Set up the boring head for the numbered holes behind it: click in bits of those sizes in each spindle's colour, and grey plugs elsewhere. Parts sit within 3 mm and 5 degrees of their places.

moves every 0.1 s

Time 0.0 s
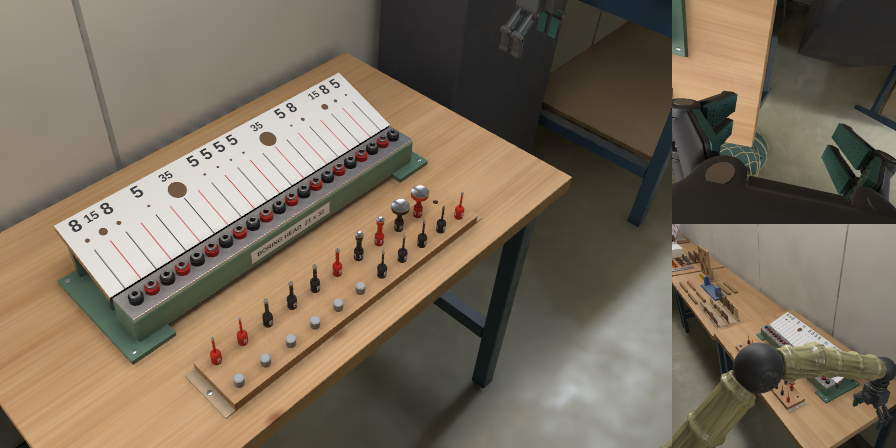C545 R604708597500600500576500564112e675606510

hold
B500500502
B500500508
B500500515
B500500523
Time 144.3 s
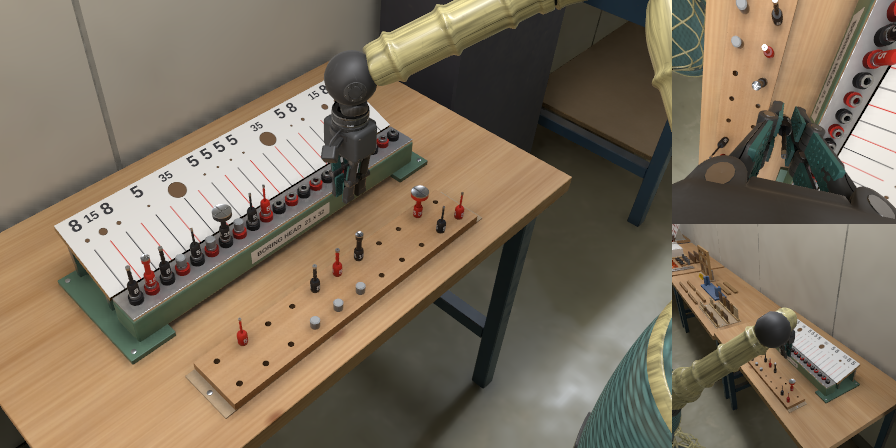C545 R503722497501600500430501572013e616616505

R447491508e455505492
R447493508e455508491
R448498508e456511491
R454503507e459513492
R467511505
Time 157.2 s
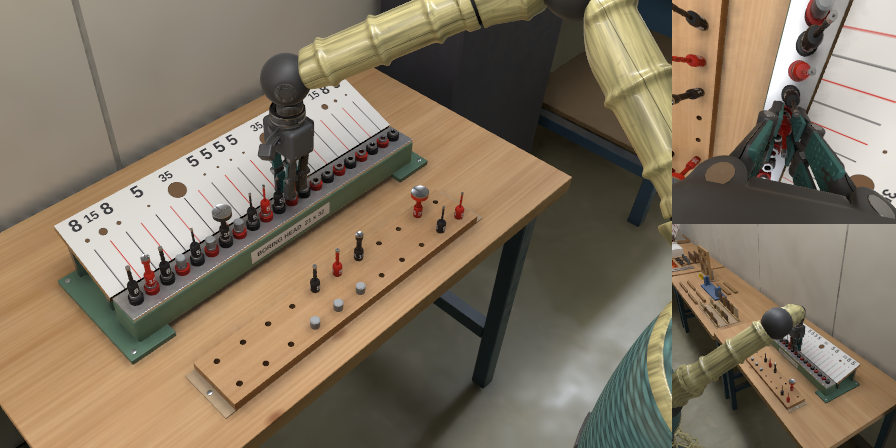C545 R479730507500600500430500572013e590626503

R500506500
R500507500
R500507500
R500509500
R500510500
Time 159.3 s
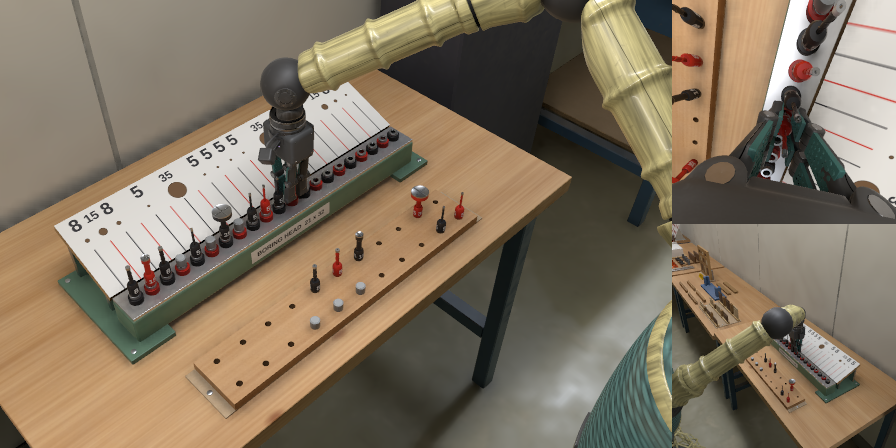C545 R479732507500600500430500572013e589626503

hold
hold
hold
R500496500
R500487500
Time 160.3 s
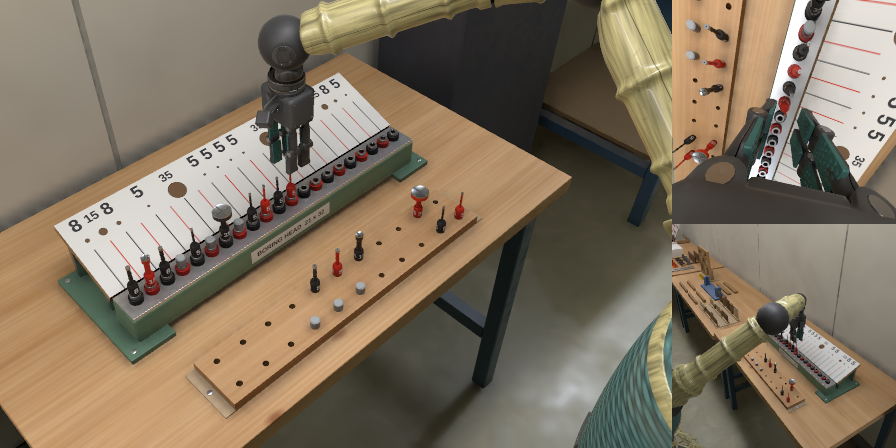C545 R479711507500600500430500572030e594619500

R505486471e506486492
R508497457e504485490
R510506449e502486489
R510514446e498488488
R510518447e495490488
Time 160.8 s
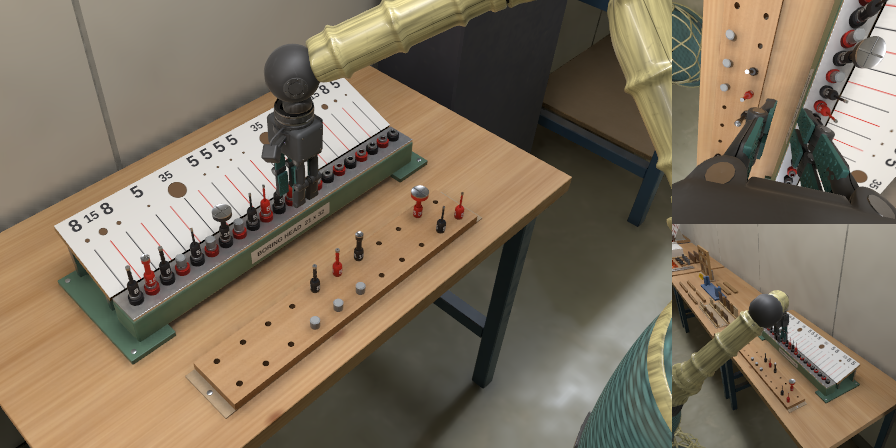C545 R484713482500600500430500572030e596611494

R510521448e492491488
R509523449e489492487
R509526450e486494487
R509530452e482496486
R508533455e479499486
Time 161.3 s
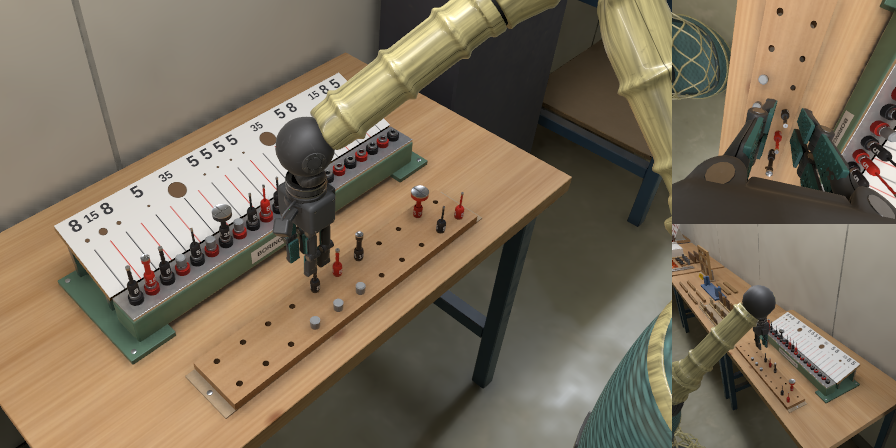C545 R489728455500600501431500572030e588607486

R507537459e476502486
R506538468e475505488
R504537480e477508493
R502531490e482510497
R501521496
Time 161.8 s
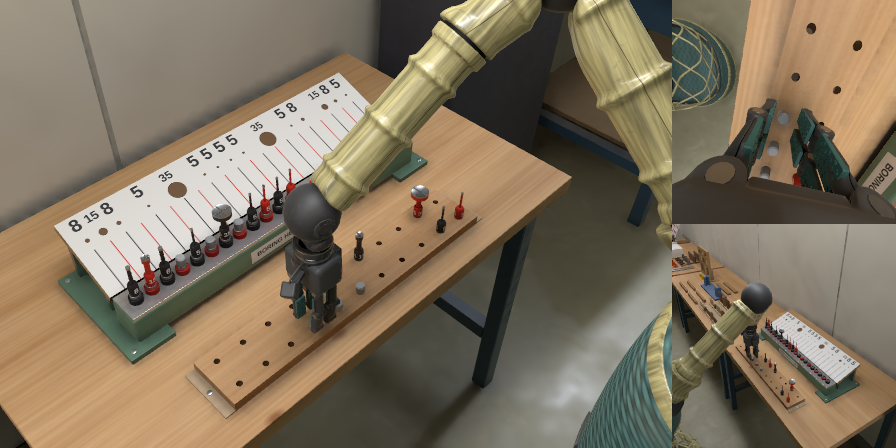C545 R491746443501600500431500572030e576610481

R500511499
R500503500
hold
hold
R500502500
R500505500
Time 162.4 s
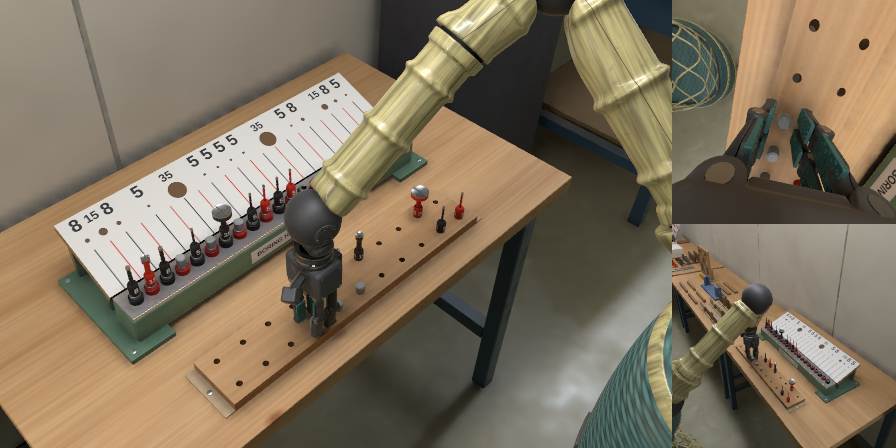C545 R491748443500600500430500572030e574611481

R500506500
R500504500
hold
hold
R500500499500500500470
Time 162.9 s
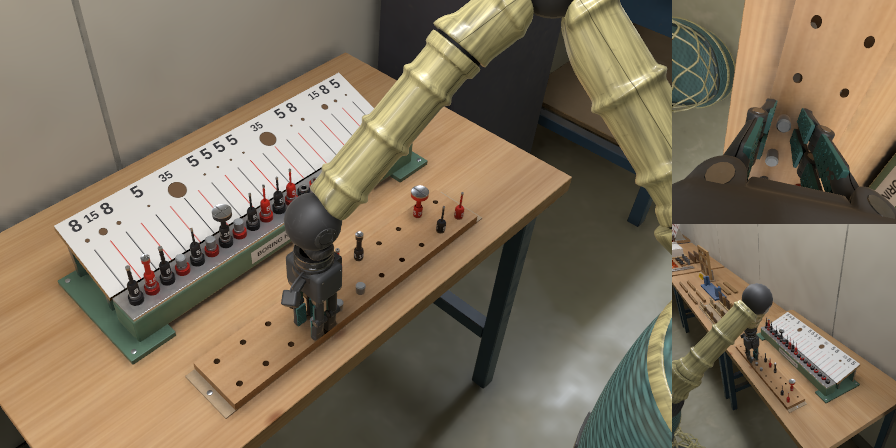C545 R491750443500600500430500572030e573612480

hold
hold
R500500500
R500495500
R500487500
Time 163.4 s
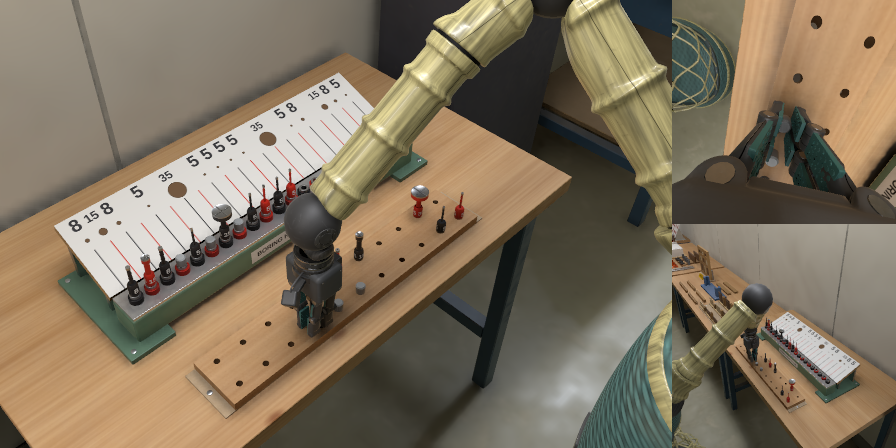C545 R491750443500600500430500572013e573612480

R500474501
R500459503e523486504
R499451510e529487508
R498452522e530490511
R497458533e529496514
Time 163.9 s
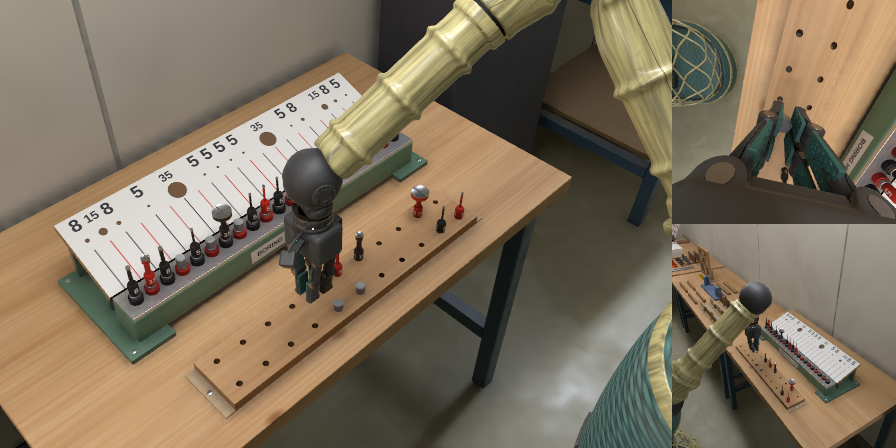C545 R491729448500600500431500572013e586605483

R496463541e526500515
R495470547e522504516
R495475550e519506516
R495480552e515508515
R495483553e512509514
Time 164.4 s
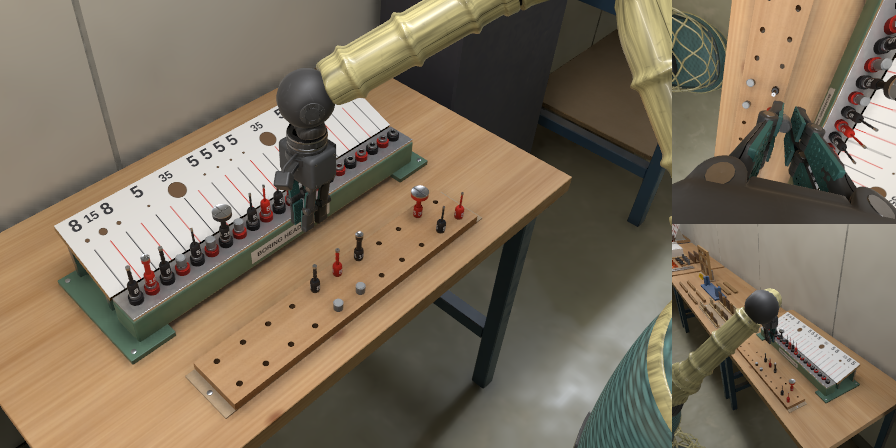C545 R488713473500600499430501572013e598608492

R494486553e509510514
R494490554e506512513
R495494554e503513512
R495497553e501514512
R495500546e499513511
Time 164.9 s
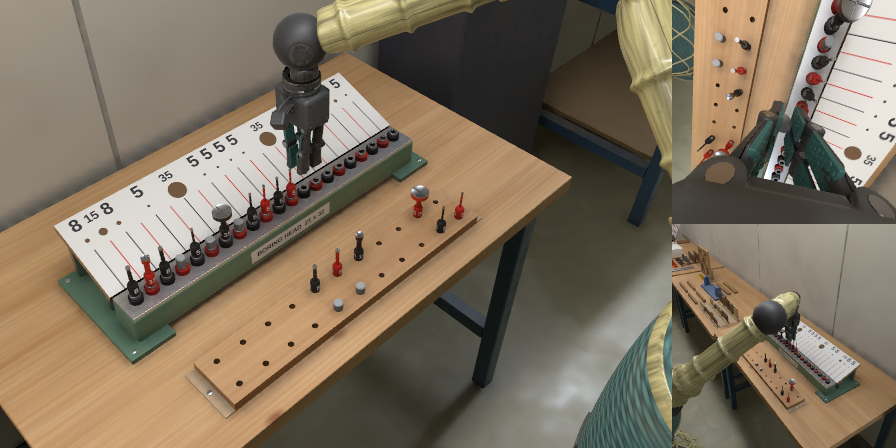C545 R486708502500600499430501572013e601615500

R496506535
R498514522
R499525509
R499533501
R499536499e493513506
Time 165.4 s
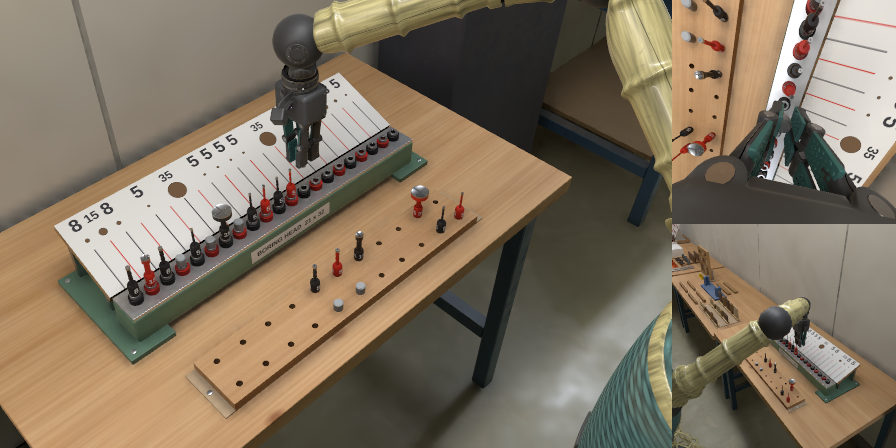C545 R484718513500600500430501572013e598621503

R500531499
R501521499
R500510499
hold
R500500499
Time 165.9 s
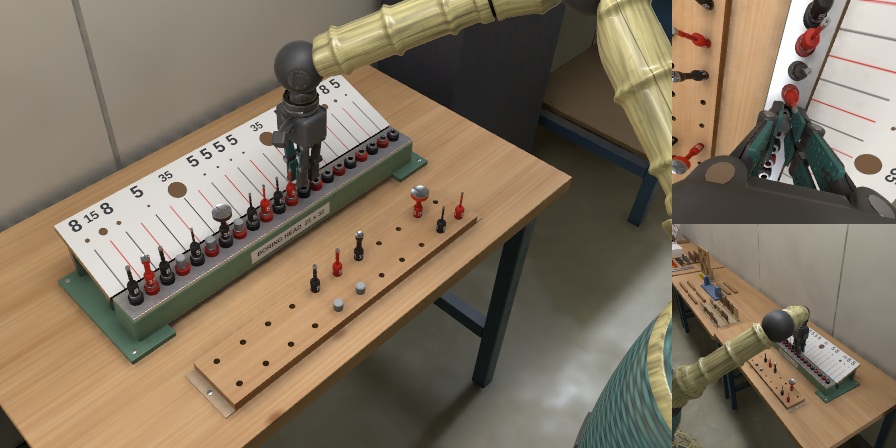C545 R484728513500600500430500572013e596625505

hold
hold
hold
hold
R500501500
R499502500
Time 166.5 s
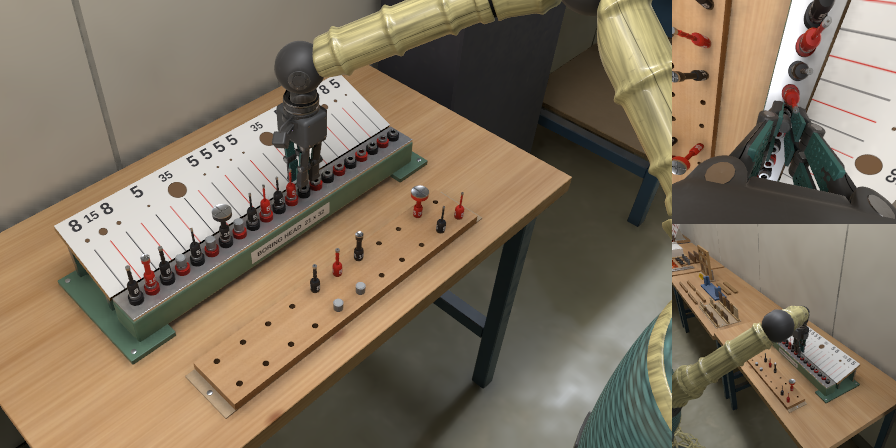C545 R485728513500600500430500572013e596625505

R499504499
R500505499
R501505500
R500507500
R500507500
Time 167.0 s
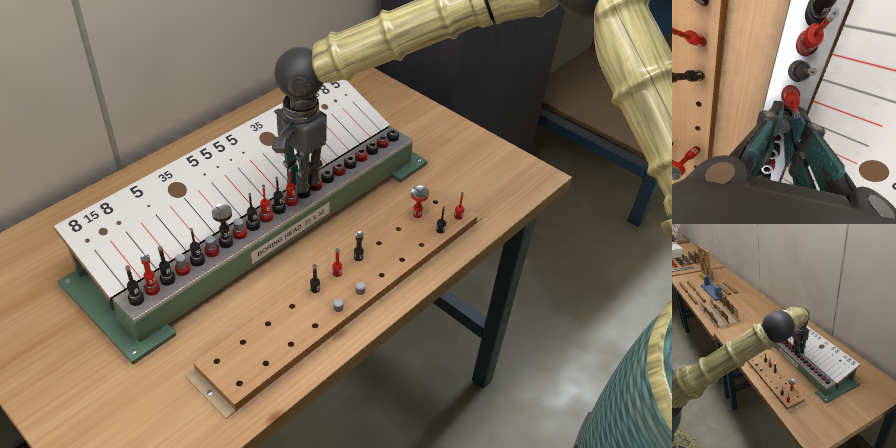C545 R484731513500600500430500572013e595626505

R500505499
R500504499
R500505500
R500507500
R500510500
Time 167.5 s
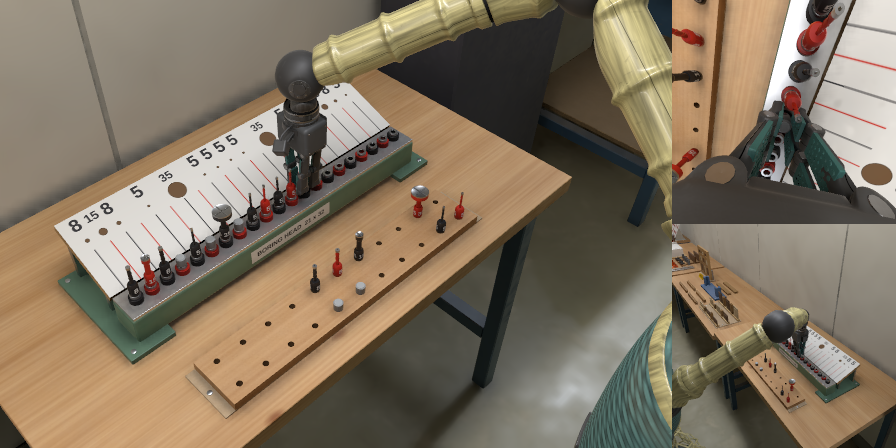C545 R484732513500600500430500572013e595626505

R500512500
R500514500
R500516500
R500519500
R500521500e497510505
